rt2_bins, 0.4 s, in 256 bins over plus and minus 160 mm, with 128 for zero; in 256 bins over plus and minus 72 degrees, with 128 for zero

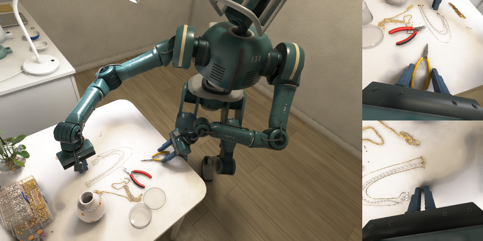R 467 -522 12, 3 3 -100, 71 -70 0, 10. L 360 -232 16, 26 -65 -71, -93 -37 0, 45. Camera 856 -214 784, -68 4 -74, -8 99 13

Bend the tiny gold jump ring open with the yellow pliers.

0 128 128 130 128 127 128 247 128 128 128 128 128 128 184
